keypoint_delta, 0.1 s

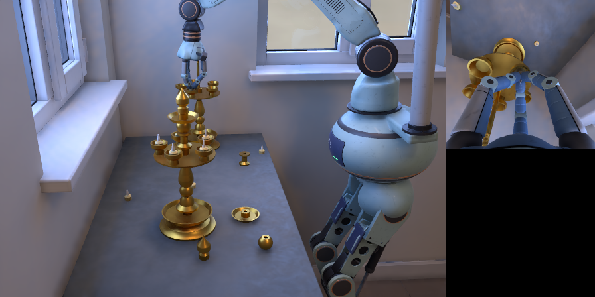R -110 395 1497, -4 100 2, -100 -4 3, 2, tips 0 -9 146, 8 4 147, -8 4 147. Base. Camera 648, 0 39 92, 100 1 0

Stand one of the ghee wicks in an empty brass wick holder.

R500501500504500500495500500t500499500i501501500m499501500
